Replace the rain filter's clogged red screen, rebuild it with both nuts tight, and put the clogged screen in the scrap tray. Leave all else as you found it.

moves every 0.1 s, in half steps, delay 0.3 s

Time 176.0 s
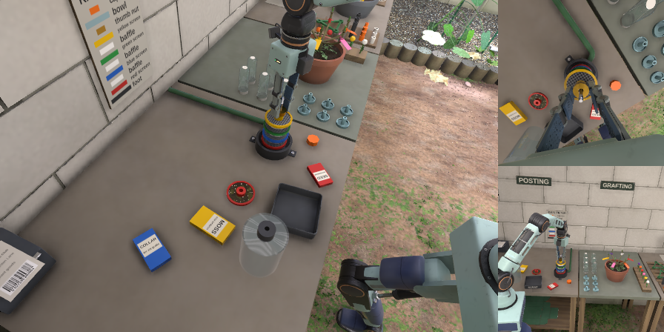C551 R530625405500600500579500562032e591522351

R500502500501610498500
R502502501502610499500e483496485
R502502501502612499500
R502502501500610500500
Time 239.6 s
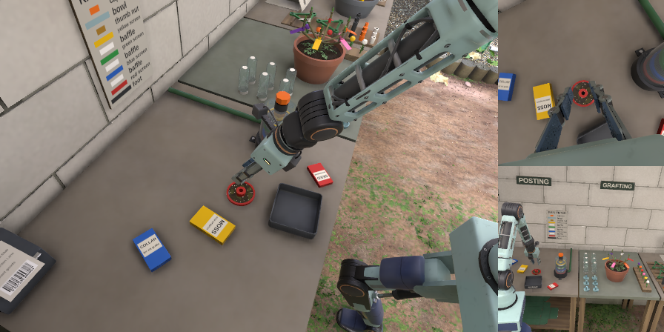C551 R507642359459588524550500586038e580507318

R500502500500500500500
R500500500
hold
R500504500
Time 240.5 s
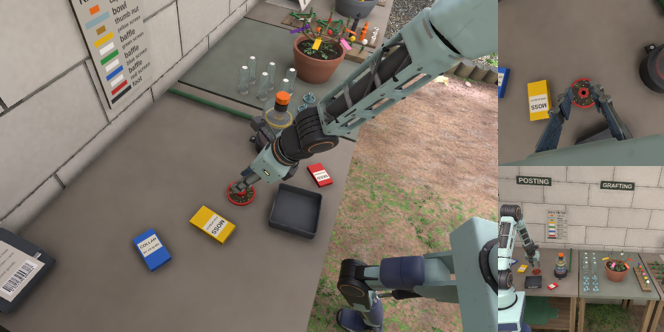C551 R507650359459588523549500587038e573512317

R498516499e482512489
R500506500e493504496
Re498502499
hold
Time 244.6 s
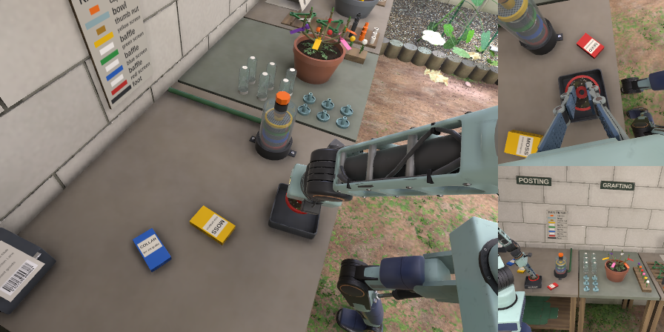C551 R543643346510588547598500479023e569513270

R493550494
R497538495
R499524498
hold
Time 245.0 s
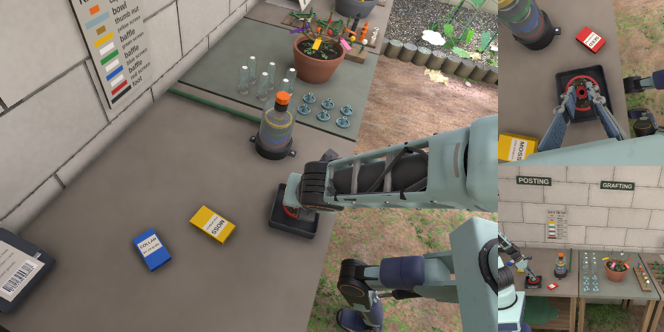C551 R542651345510588547598500479023e563518269

R500502500
hold
hold
R500500500500500500515
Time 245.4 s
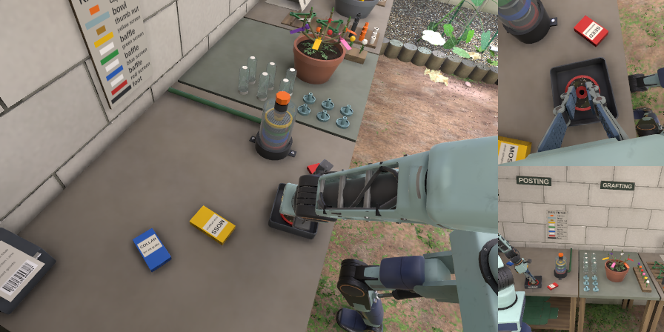C551 R541657345510588547598500479023e559523269

hold
hold
hold
hold
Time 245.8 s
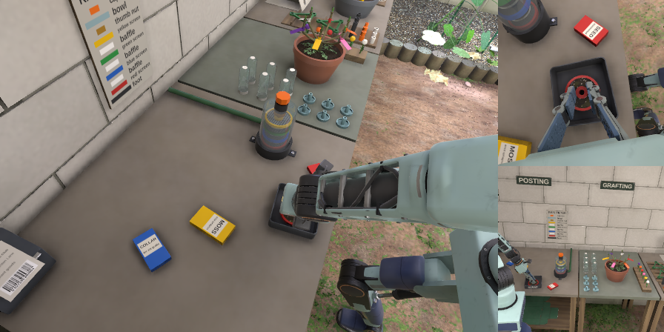C551 R541657345510588547598500479029e559522269

hold
R500482500
R500462500500500500503
R500442500
R500432500500500500536
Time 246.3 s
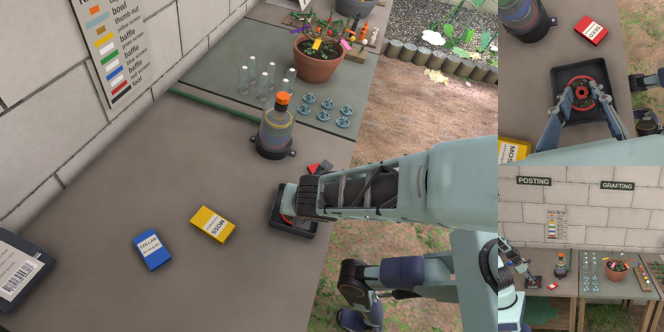C551 R541657345510588547598500479038e559522269

R500426500
R500424500501500498540
R500426500501500498540
R500430500500500500540
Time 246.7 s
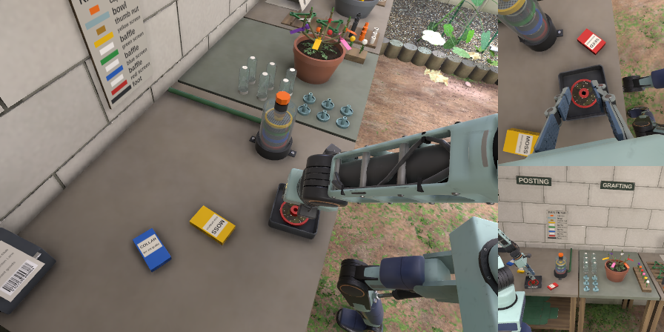C551 R541643345510588546598500479052e567514269

R499446502500500500540
R498464501501500498538
R498484499
R500496500
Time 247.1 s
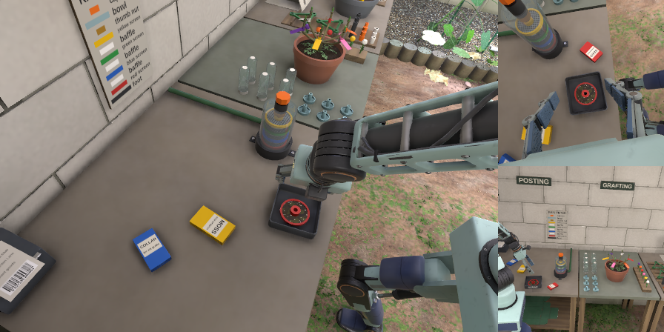C551 R541628345509588546598500479107e579505270

hold
hold
hold
hold
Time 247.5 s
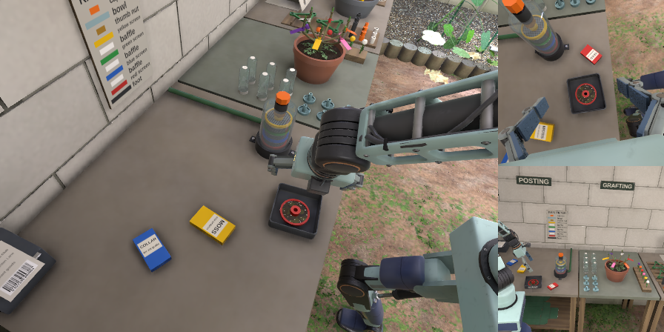C551 R541624345510588546598500479138e583503270

hold
hold
hold
hold
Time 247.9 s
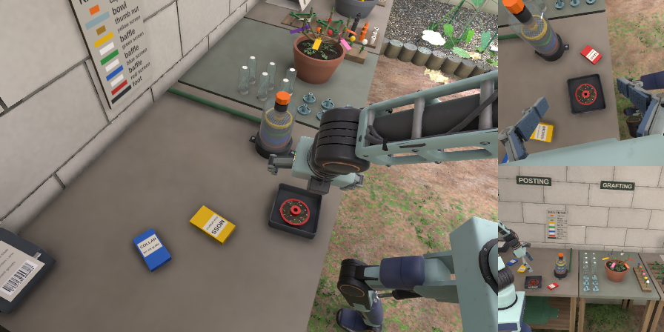C551 R541624345510588546598500479138e582503270

hold
hold
hold
hold
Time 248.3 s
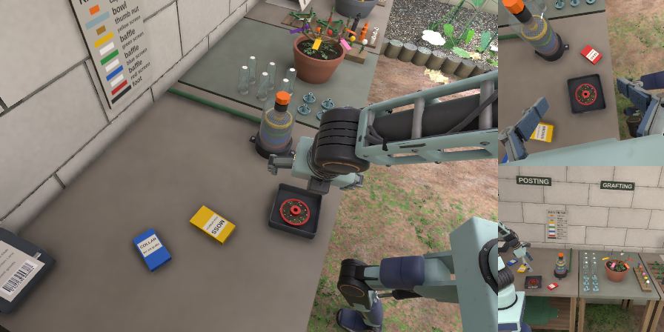C551 R541624345510588546598500479138e582503270

done
